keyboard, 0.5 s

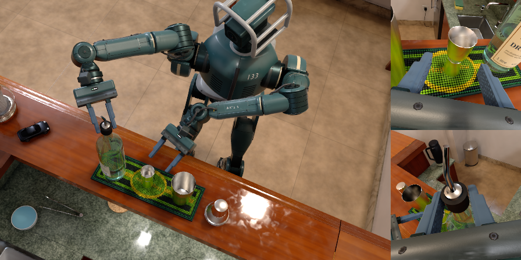R -149 964 538, 34 46 -82, -92 -1 -39, 35. L 9 1181 538, -59 46 -66, -75 -1 66, 65. Base. Camera 2335, 9 87 49, 99 -11 0

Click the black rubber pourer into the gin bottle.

R> f8 x19
